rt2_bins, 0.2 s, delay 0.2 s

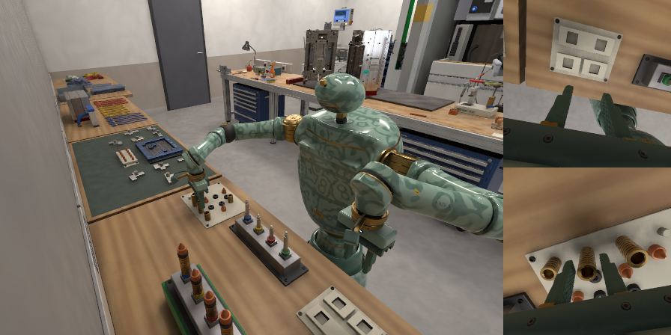R 543 -301 47, 1 1 -100, -8 -100 -1, 36. L 424 339 209, 0 -1 -100, 1 -100 1, 40. Base. Camera 865 565 700, -49 -73 -48, -82 57 -2

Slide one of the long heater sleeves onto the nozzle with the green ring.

0 128 128 133 128 128 128 254 128 128 128 128 128 128 162 128 128 128
